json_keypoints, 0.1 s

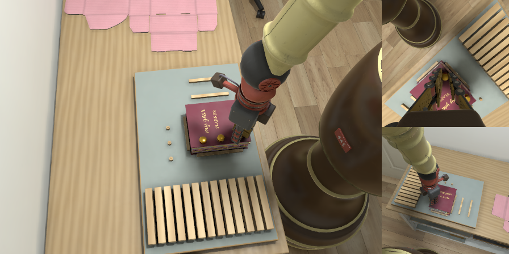R 453 -86 862, 0 1 -100, 77 64 0, 16. Base. Camera 670 167 1555, -14 -40 -91, -95 30 1
{"arm": {"points": [453.1, -87.0, 982.3, 439.2, -97.6, 862.2, 466.9, -74.8, 862.3]}, "base": [0.0, 0.0, 0.000]}

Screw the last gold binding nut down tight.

{"arm": {"points": [453.6, -86.8, 982.8, 439.0, -88.9, 862.8, 468.5, -83.1, 862.9]}}
